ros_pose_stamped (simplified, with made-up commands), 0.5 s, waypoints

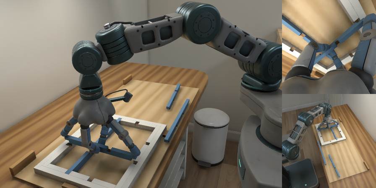R 556 139 56, 0 0 -100, 9 100 0, 5, tips 0 -12 156, 118 0 143, 0 12 157, -121 0 141. Camera 245 628 481, 31 -85 -43, -95 -32 -3
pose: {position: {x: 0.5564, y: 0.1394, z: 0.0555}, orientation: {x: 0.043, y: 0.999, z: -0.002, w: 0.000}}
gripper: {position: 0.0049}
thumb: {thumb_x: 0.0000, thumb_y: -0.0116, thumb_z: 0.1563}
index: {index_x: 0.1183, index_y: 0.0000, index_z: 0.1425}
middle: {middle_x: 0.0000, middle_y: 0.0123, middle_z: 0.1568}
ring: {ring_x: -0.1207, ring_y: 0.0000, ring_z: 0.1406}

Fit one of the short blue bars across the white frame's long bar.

pose: {position: {x: 0.5577, y: 0.1402, z: 0.0403}, orientation: {x: 0.042, y: 0.999, z: 0.013, w: -0.002}}
gripper: {position: 0.0000}
thumb: {thumb_x: 0.0000, thumb_y: 0.0165, thumb_z: 0.1354}
index: {index_x: 0.1113, index_y: 0.0000, index_z: 0.1475}
middle: {middle_x: 0.0000, middle_y: -0.0288, middle_z: 0.1205}
ring: {ring_x: -0.1144, ring_y: 0.0000, ring_z: 0.1453}
